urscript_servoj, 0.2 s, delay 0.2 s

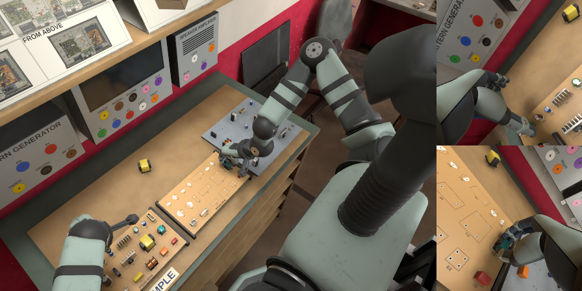R joints 116 27 37 128 42 41 -4, 446 -155 53, 2 0 -100, 100 3 2, 15, tips 13 26 104, 20 54 105, 6 53 105, -8 36 47. L joints 137 57 35 116 45 14 -39, 508 302 157, 0 0 -100, -100 0 0, 81, tips 13 10 103, 18 -89 104, 3 -89 105, -11 -90 102. Torso joints 708. Base. Camera 93 338 904, 40 -49 -78, -75 -66 3
servoj([2.0294, 0.4696, 0.6507, 2.2364, 0.7304, 0.7239, -0.0752]) # right
rq_move(207) # right
set_thumb([0.013, 0.026, 0.104]) # right
set_index([0.020, 0.054, 0.105]) # right
set_middle([0.006, 0.053, 0.105]) # right
set_ring([-0.008, 0.036, 0.047]) # right
servoj([2.3883, 0.9925, 0.6127, 2.0287, 0.7802, 0.2408, -0.6821]) # left
rq_move(0) # left
set_thumb([0.013, 0.010, 0.103]) # left
set_index([0.018, -0.089, 0.104]) # left
set_middle([0.003, -0.089, 0.105]) # left
set_ring([-0.011, -0.090, 0.102]) # left
set_torso([0.708])
set_base([0.000, 0.000, 0.0000])

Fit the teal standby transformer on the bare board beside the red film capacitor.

servoj([2.0205, 0.4697, 0.6471, 2.2280, 0.7204, 0.7276, -0.0855]) # right
rq_move(253) # right
set_thumb([0.014, 0.038, 0.100]) # right
set_index([0.019, 0.049, 0.104]) # right
set_middle([0.005, 0.046, 0.102]) # right
set_ring([-0.008, 0.035, 0.047]) # right
set_base([0.000, 0.000, 0.0002])
